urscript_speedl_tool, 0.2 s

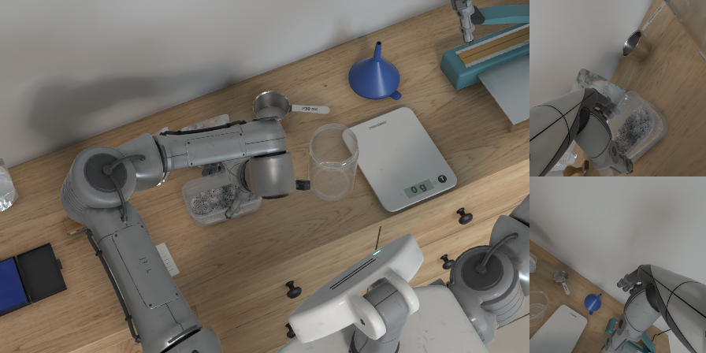R 289 1158 1017, 0 100 0, -41 0 91, 104, tips 9 -10 133, 25 112 135, 7 113 135, -11 113 131. L -110 1536 888, -38 92 -13, 32 0 -95, 83, tips 11 -1 134, 25 -99 136, 7 -102 135, -11 -101 131. Camera 1591, -2 86 51, 100 2 0

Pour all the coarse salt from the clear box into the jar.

speedl(in_tool([0.000, 0.000, 0.000, 0.00, 0.00, 0.00]), a=5) # right
rq_move(0) # right
set_thumb([0.000, 0.000, 0.000]) # right
set_index([0.000, 0.000, 0.000]) # right
set_middle([0.000, 0.000, 0.000]) # right
set_ring([0.000, 0.000, 0.000]) # right
speedl(in_tool([-0.005, 0.001, -0.024, 0.00, 0.00, 0.00]), a=5) # left
rq_move(90) # left
set_thumb([0.002, -0.006, -0.003]) # left
set_index([0.000, 0.006, -0.005]) # left
set_middle([0.000, 0.013, -0.004]) # left
set_ring([0.000, 0.000, 0.000]) # left
